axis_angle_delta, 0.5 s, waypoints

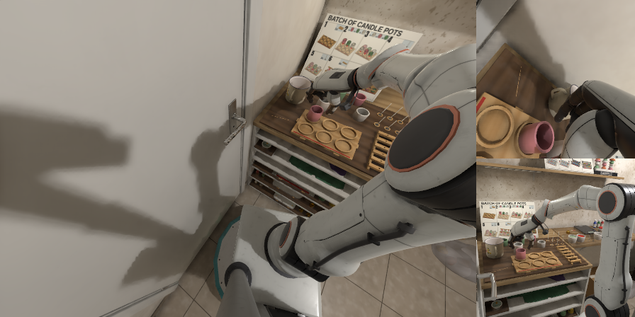R 630 -64 100, 27 -21 -94, 64 77 1, 47, tips 21 20 177, 21 113 178, 9 62 105, -14 57 93, -30 55 85. Camera 7 170 578, 50 11 -86, 21 -98 0

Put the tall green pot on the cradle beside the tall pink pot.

position: 4.7 -3.3 1.7; rotation: 0.27 0.06 -0.96 20.4; gripper: 4.7; thumb: 0.0 0.0 0.0; index: 0.0 0.0 0.0; middle: 0.0 0.0 -0.1; ring: 0.0 0.0 0.0; little: 0.0 0.0 0.0
